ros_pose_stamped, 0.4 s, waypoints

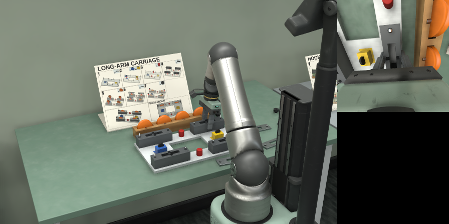R -110 -555 42, 13 0 -99, 0 -100 0, 42. Base. Camera 704 950 959, -35 -82 -45, -92 40 -3
pose: {position: {x: -0.1102, y: -0.5545, z: 0.0423}, orientation: {x: 0.998, y: -0.001, z: 0.066, w: 0.001}}
gripper: {position: 0.0419}
base: {forward: 0.0000, left: 0.0000, turn_left: 0.000}

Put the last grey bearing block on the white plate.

pose: {position: {x: -0.1094, y: -0.5546, z: 0.0413}, orientation: {x: 0.998, y: -0.002, z: 0.070, w: 0.002}}
gripper: {position: 0.0610}
base: {forward: 0.0001, left: 0.0000, turn_left: 0.000}
